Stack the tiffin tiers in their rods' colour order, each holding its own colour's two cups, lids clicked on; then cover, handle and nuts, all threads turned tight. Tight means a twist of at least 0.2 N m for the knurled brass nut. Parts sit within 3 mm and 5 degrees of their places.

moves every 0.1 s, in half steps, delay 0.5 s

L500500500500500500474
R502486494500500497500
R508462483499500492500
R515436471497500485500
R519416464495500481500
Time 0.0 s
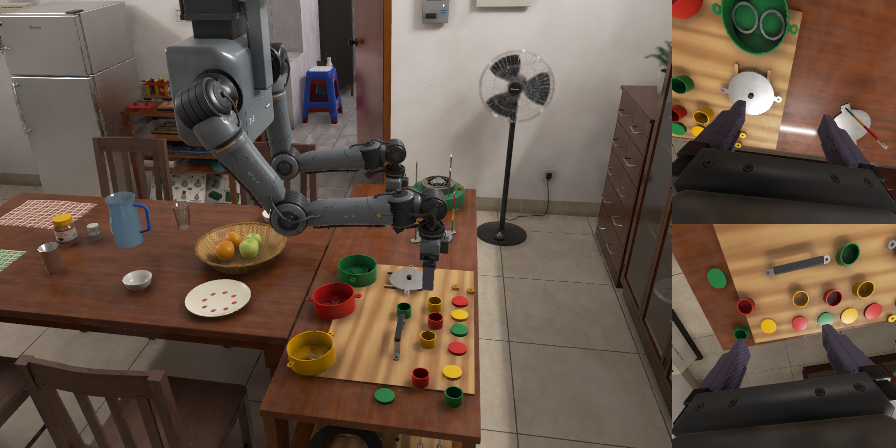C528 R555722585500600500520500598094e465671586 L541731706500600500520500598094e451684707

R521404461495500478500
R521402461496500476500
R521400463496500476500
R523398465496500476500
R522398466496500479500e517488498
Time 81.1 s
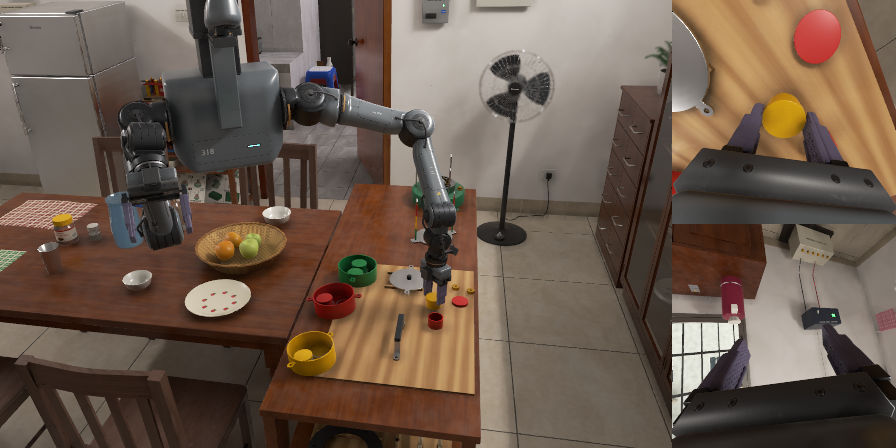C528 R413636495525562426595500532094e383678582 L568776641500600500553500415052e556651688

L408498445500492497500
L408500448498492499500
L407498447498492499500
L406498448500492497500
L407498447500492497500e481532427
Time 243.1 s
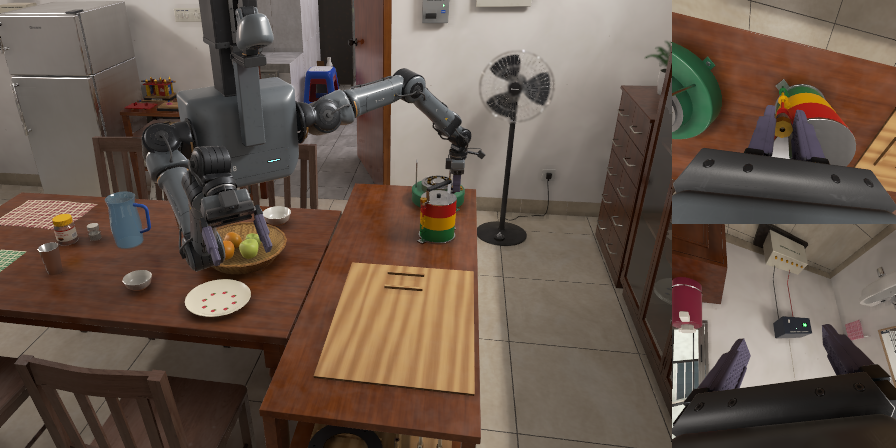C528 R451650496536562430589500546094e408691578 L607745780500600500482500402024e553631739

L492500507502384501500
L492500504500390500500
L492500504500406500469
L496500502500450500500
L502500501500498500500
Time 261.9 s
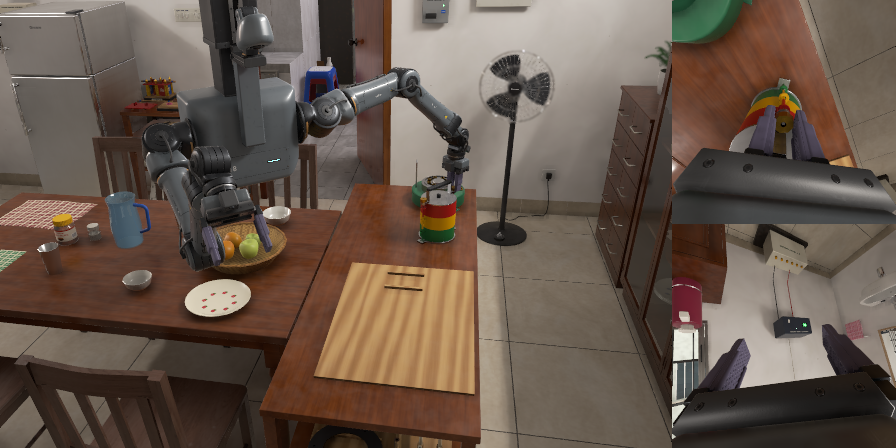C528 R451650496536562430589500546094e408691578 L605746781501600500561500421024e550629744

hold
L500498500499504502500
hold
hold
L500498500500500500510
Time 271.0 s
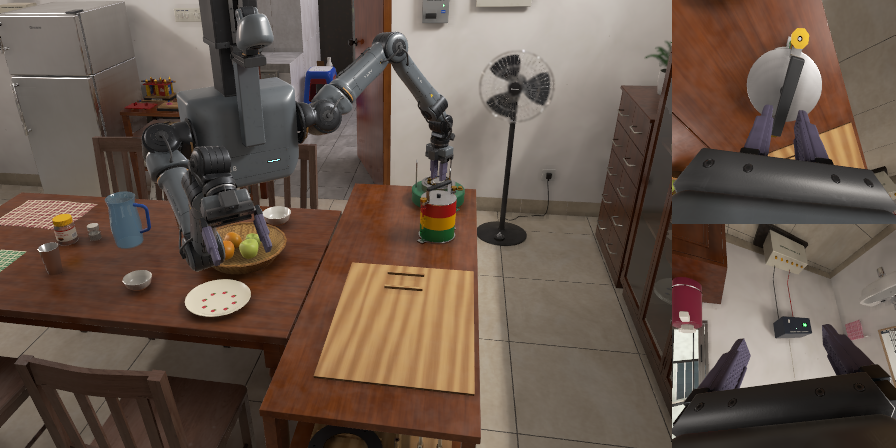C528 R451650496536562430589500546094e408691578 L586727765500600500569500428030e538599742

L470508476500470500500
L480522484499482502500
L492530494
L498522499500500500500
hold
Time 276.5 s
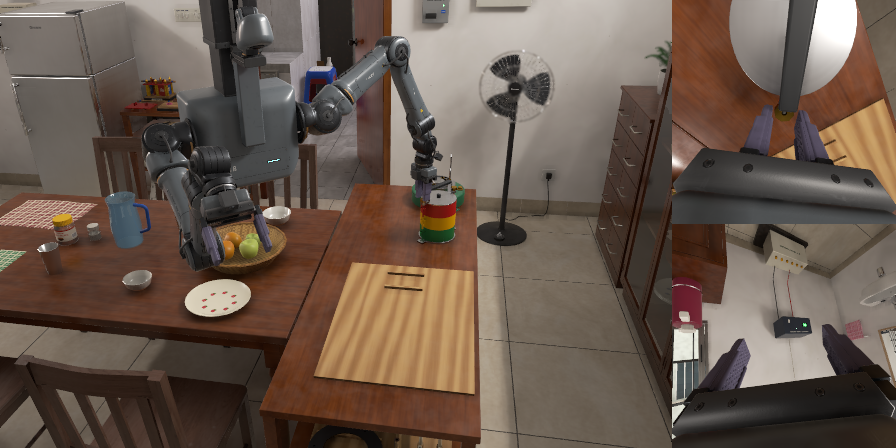C528 R451650496536562430589500546094e408691578 L571741754500600500555500417030e540602742

L442476457
L461484472
L480492487
hold
hold
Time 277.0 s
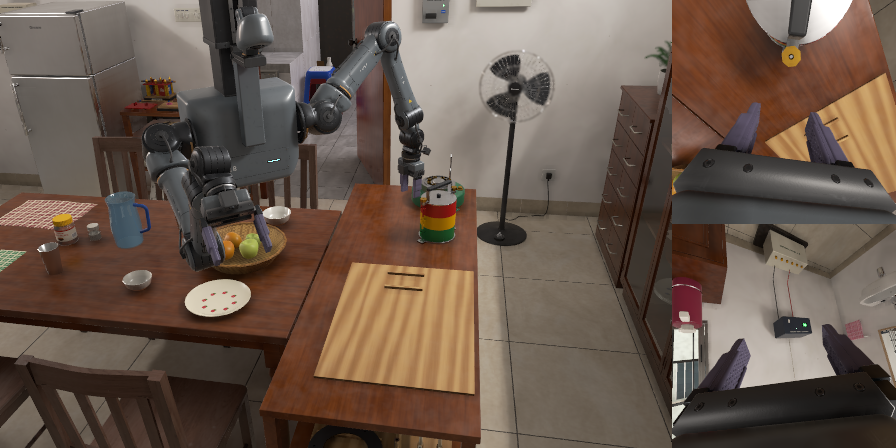C528 R451650496536562430589500546094e408691578 L557732744500600500555500417059e532590739

hold
hold
hold
hold
hold
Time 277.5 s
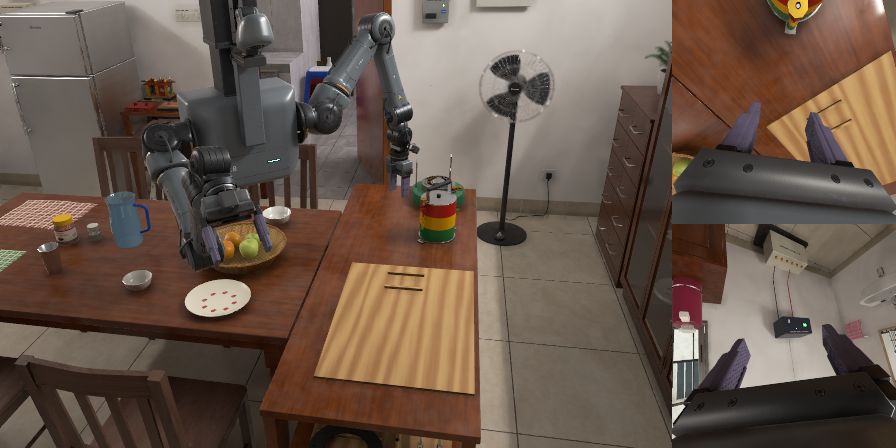C528 R451650496536562430589500546094e408691578 L547728737500600500555500417059e527585737

hold
hold
hold
hold
hold
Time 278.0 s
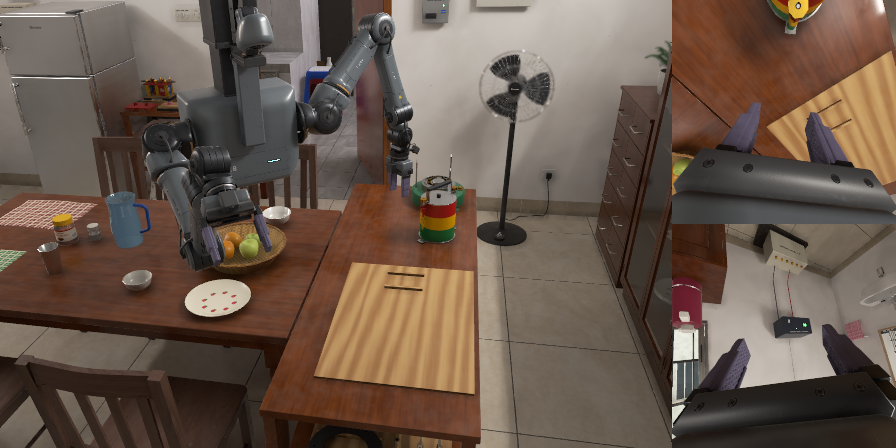C528 R451650496536562430589500546094e408691578 L547728737500600500555500417059e528585737

hold
hold
hold
hold
hold
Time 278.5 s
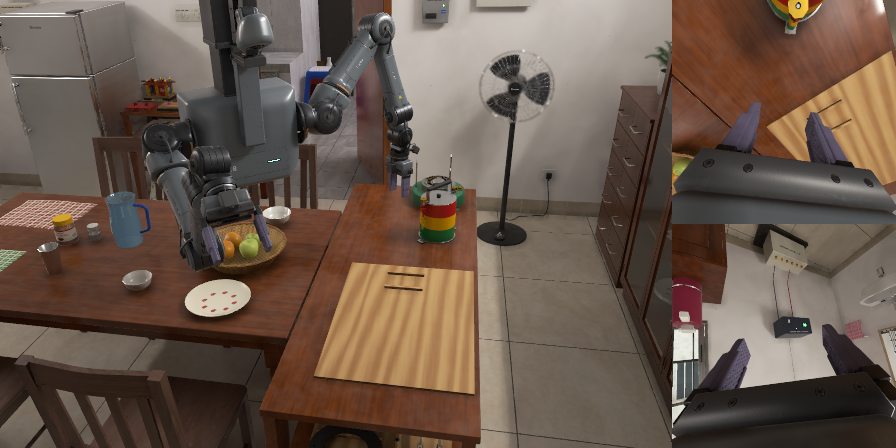C528 R451650496536562430589500546094e408691578 L547728737500600500555500417059e528585737

done
